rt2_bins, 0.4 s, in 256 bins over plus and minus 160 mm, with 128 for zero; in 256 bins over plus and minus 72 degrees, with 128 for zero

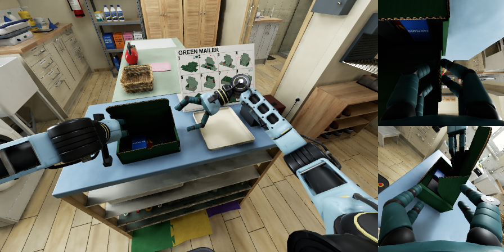R 521 -108 1007, -2 90 -43, 74 31 60, 69, tips 18 -43 131, 19 43 131, -19 43 131, -19 -43 131. L 523 134 1010, 78 -1 -63, 2 100 1, 0, tips 19 5 130, 19 -8 130, -19 -7 131, -19 7 131. Base. Camera 132 -21 1350, 70 -18 -69, -25 -97 0

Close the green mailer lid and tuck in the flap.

0 136 155 126 142 141 126 96 128 128 128 128 128 128 128 128 128 128 128 128 128 128 128 128 128 128 254 128 128 128 128 128 128 128 128 128 128 128 128 128 128 128
